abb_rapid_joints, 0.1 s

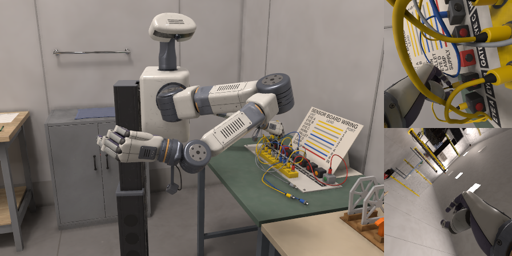R joints 104 26 103 125 -48 48 -135, -99 -524 453, -76 60 25, -60 -79 8, 12, tips 15 28 125, 15 66 125, 6 44 74, -10 40 66, -22 39 59. L joints 42 52 -54 62 6 -19 1, 708 548 96, 47 69 -55, -84 55 -3, 4, tips 15 -33 124, 15 -61 125, 6 -44 74, -10 -40 66, -21 -39 60. Torso joints 816. Base. Camera 58 -1311 710, 6 96 -29, 100 -7 0
T_ROB_R: MoveAbsJ [103.7,26.0,102.8,124.6,-47.5,47.5,-135.1], vmax, fine, tool0;
T_ROB_R: g_MoveTo 12.1;
T_ROB_R: Set_thumb [15.1,27.7,124.6];
T_ROB_R: Set_index [15.2,65.9,125.3];
T_ROB_R: Set_middle [6.5,43.8,73.8];
T_ROB_R: Set_ring [-10.0,40.5,66.2];
T_ROB_R: Set_little [-21.6,38.8,59.1];
T_ROB_L: MoveAbsJ [42.1,51.9,-53.9,62.2,5.8,-19.3,1.2], vmax, fine, tool0;
T_ROB_L: g_MoveTo 4.2;
T_ROB_L: Set_thumb [15.1,-33.0,124.1];
T_ROB_L: Set_index [15.4,-60.8,125.3];
T_ROB_L: Set_middle [6.2,-43.5,73.8];
T_ROB_L: Set_ring [-10.2,-40.4,65.9];
T_ROB_L: Set_little [-21.4,-38.9,59.7];
Set_torso [816.2];
Set_base [0.0,0.0,0.0];

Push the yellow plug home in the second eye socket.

T_ROB_R: g_MoveTo 12.4;
T_ROB_R: Set_thumb [15.0,28.1,124.7];
T_ROB_R: Set_index [15.2,65.8,125.3];
T_ROB_R: Set_middle [6.4,43.9,74.0];
T_ROB_R: Set_ring [-10.0,40.5,65.8];
T_ROB_R: Set_little [-21.3,39.0,59.2];
T_ROB_L: MoveAbsJ [41.7,51.5,-53.4,62.0,5.1,-19.4,1.5], vmax, fine, tool0;
T_ROB_L: g_MoveTo 0.1;
T_ROB_L: Set_thumb [15.0,-35.6,124.1];
T_ROB_L: Set_index [16.4,-56.2,125.3];
T_ROB_L: Set_middle [5.8,-43.4,73.5];
T_ROB_L: Set_ring [-10.2,-40.3,66.5];
T_ROB_L: Set_little [-20.8,-38.7,59.6];
Set_base [-0.1,0.1,0.0];
